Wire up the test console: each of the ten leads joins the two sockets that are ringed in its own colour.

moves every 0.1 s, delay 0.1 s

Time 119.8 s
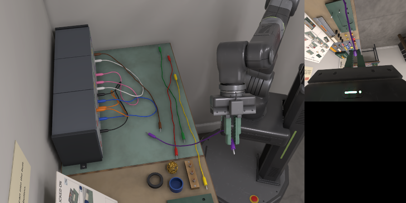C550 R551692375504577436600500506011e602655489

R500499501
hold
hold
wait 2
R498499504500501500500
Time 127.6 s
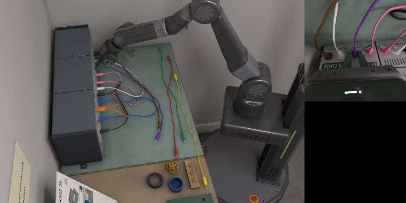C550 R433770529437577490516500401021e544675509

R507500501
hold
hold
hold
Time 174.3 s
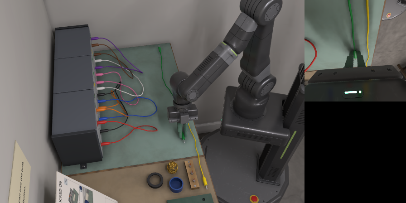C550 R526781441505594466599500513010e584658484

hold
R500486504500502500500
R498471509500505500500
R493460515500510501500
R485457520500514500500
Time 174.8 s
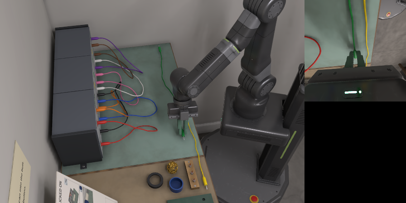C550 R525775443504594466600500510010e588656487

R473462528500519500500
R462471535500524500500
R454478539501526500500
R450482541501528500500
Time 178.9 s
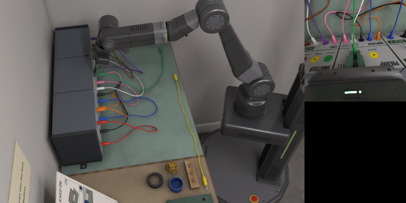C550 R439747496469595494517500401011e547673493

R501499500
hold
hold
R510499502
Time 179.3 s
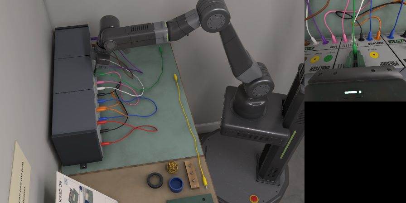C550 R439747496467594494516500401011e548672493

R523498503
R542495504
R552493502500498500500
R558497495500490500500
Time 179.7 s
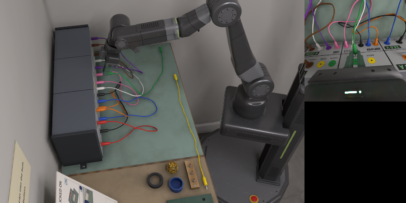C550 R451746497466594494517500401011e557666494

R557503488500481500500
R549508483500475499500
R540511481500471499500
R535512481500470499500
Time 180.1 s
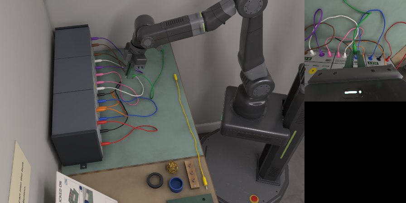C550 R473748491469594485545500411011e576659496

R533512482500471500500
R533512482500471500500
R533512481500470500500
R533513481500470500500
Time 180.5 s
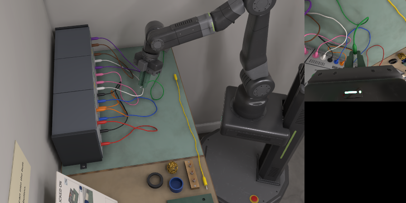C550 R488754483479594473579500439011e583657496

R533513482500470499500
R533515484500470499500
R532519485500471500500
R531527488500472500500
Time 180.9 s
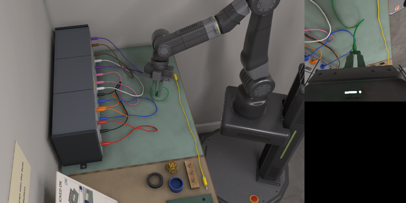C550 R502760476493594467598500480011e585656496

R527534492500473500500
R520536495499479500500
R513533498500485500500
R507523500500492500500
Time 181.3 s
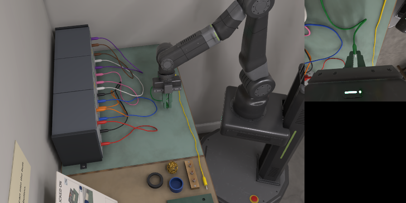C550 R512775472505594466599500515011e581657494

R502513501500498500510
R501506501
hold
hold
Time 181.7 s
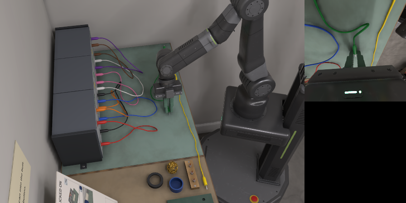C550 R513780472506594466598500520011e576659492

hold
hold
hold
hold
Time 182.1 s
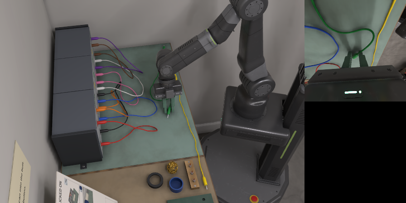C550 R513780472507594466598500519021e575659492

hold
hold
R500498502
R499498509
R498499516
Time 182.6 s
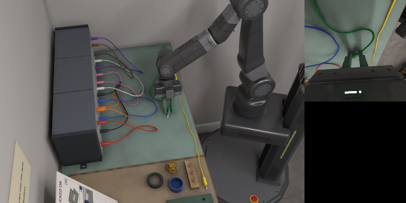C550 R513780473507594466598500519021e576659492

R499499512
R500499504
hold
hold
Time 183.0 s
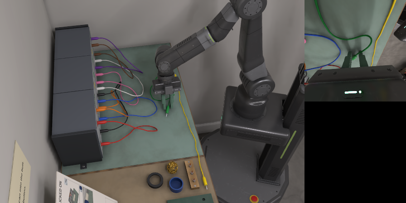C550 R512780477506594466598500519021e575659494

hold
R500500499507506501500
R499499497514513502500
R500498495519518501500
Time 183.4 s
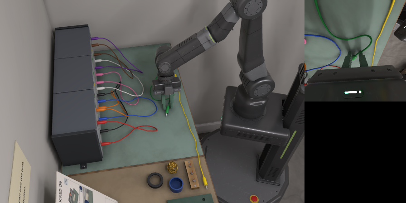C550 R512780477505595470599500516021e576659493

R499498495522520500500
R499499495520518499500
R499499497515514499500
R499499499508509500500
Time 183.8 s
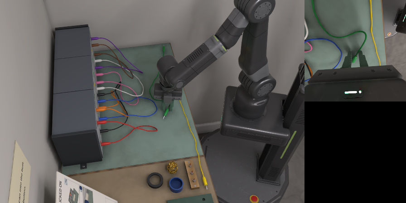C550 R512779474500600499599499489021e579658487

hold
hold
hold
hold
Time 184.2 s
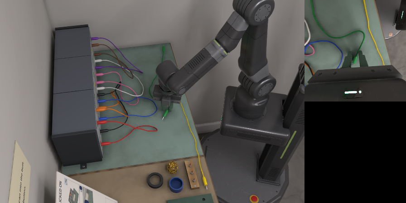C550 R511779474501600506598501481021e578659485

R501500500497509500508
R500500498494518501500
R498500495494521502500
R498500491494519502500
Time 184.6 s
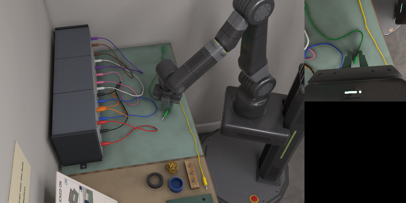C550 R511779474501600502595500468021e578659486

R498501490496512502500
R498501491
R499500495
hold
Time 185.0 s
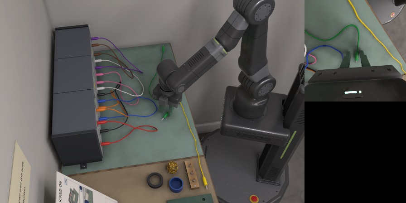C550 R510780470498600496587500451029e578659486

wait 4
R500500501
hold
hold
hold
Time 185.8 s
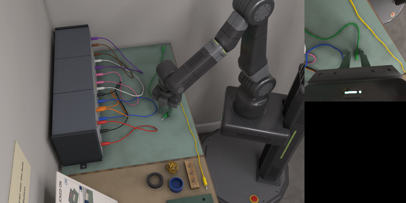C550 R510780469498600496587500451029e578659486

R501499499494504504492
R501499498488507507500
R501500498486509509500
R501501497486509510500
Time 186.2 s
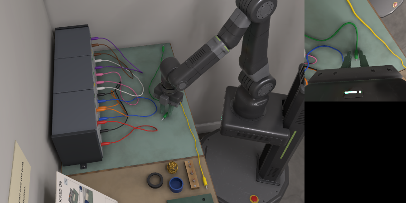C550 R510780469491598485584500445021e581658488

R501501498490507508500
R501501499494504505479
hold
R500500500499500501500
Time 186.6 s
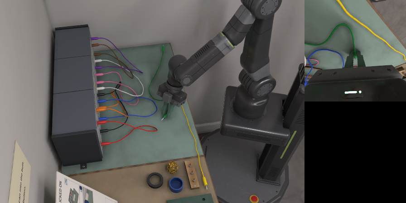C550 R510780468479594474578500438011e585657491

hold
hold
hold
R503487503500501500500
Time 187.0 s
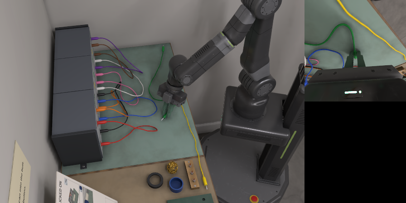C550 R510780468479594473579500438011e585657491

R504473506500503500500
R501462510500505500500
R494457514500507500500
R479460520500511500500
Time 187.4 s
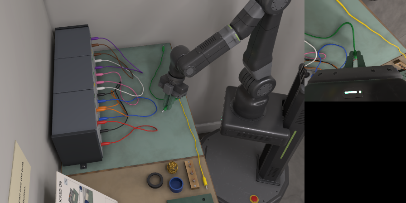C550 R510766472477594475574500433011e597655496

R465466525500514500500
R454474527500516499500
R450478527500517500500
R448480527500517500500
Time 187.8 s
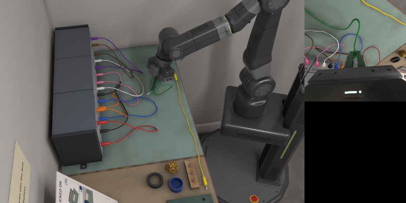C550 R494754481473594480559499419011e593655496

R448481528500517501500
R450484526501516501500
R452486523501515501500
R454489519500514501500
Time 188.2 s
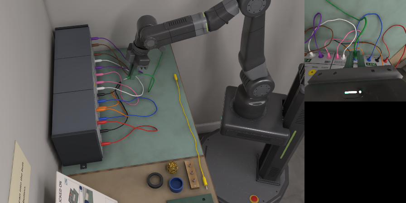C550 R472747492469594487538500407011e578658496

R457493515500513500500
R462499508500510500500
R466505502500508501500
R474506499500506501500
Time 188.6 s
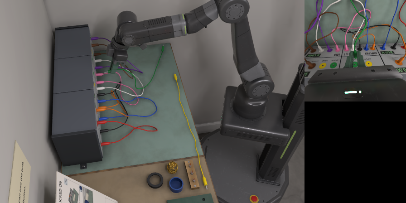C550 R453745497468594493521500402011e563664495

R483505498500504501500
R492502499
hold
hold
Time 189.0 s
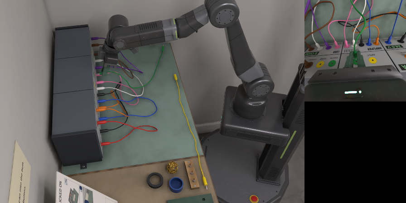C550 R446747497466594495516500401011e555667494

hold
hold
hold
R502499500
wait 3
R499500500500500504500
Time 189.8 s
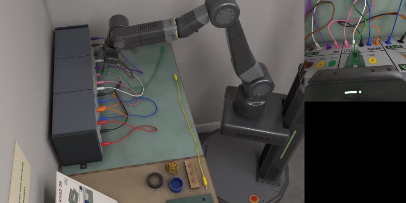C550 R446747497466594494516500401011e556667494

R498500499499500507500
R498499499499500506500
R497499500
R494500499
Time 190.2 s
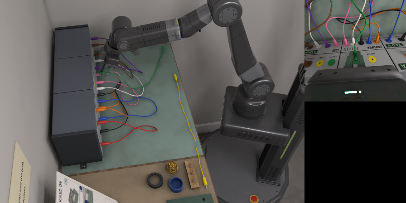C550 R445747496460591494516500401011e557666494

R491500499
R494499499
hold
hold
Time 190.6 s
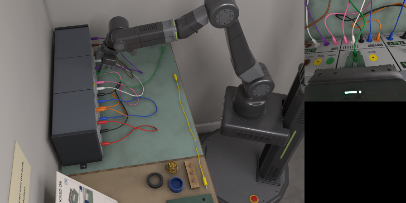C550 R442747496460591494516500401011e555668494

R490501498
R481501497
R484502498
hold
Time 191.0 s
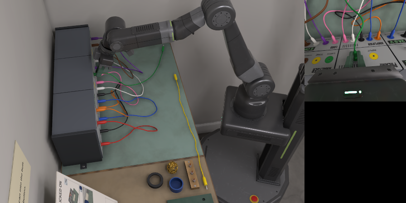C550 R440747496462592494516500401011e552670493

hold
R495500499
R500499500500500503510
R501499500
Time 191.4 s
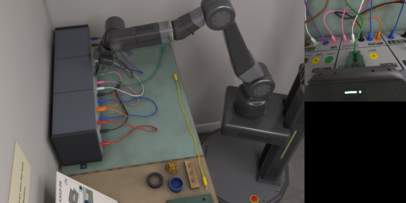C550 R440747496461592494516500401011e551670493

hold
hold
hold
hold
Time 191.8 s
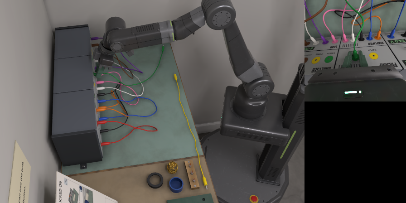C550 R440747496460591494516500401021e552669493

hold
hold
hold
hold
R512486502500502500500
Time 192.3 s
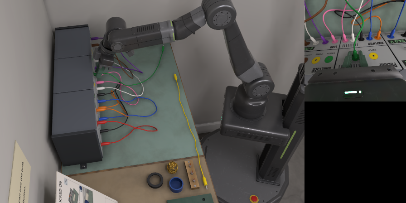C550 R440747496460591494516500401021e553669493

R524474506500505500500
R535474518500513500500
R539486530499521499500
R538498537500526499500
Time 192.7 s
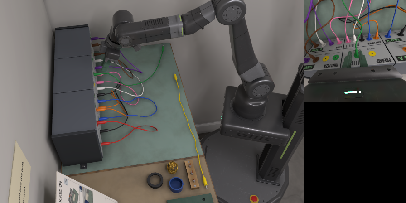C550 R449740499459591498506500400021e562664495

R536508539500528498503
R533514540500528498500
R532516540500527499500
R532517540500527499500
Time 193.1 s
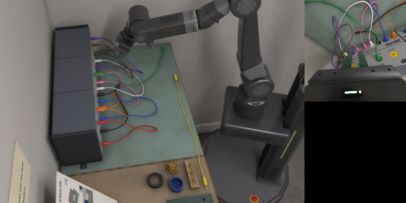C550 R464742516463592513466500406021e573660498

R533516540500528499500
R533517539500528499500
R533517539499528499500
R533517539499528499500
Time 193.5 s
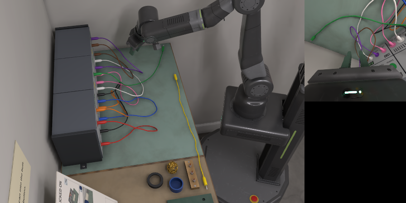C550 R478750533473593526431500428024e576659501

R533517539500528499500
R534518539500527499500
R535520541499527499500
R536525542499526500500
